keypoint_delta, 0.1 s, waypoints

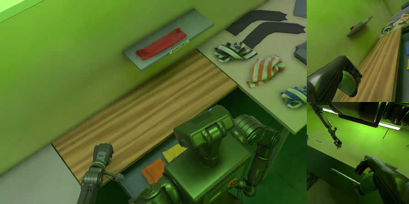R 182 1710 717, -88 27 40, -24 -96 12, 33, tips 15 23 125, 24 71 126, 6 71 125, -10 40 66, -22 39 60. L -262 1480 718, 7 88 46, -13 47 -87, 0, tips 21 -44 80, 18 -45 123, 6 -44 74, -10 -40 66, -22 -39 60. Base. Camera 2433, -4 83 55, 100 5 0

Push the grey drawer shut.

R499501500500496500502504499t500500500i500500500m500500500r500500500l500500500 L490500497498499502498499502t500499500i499500500m500500500r500499501l501500501 B501500500
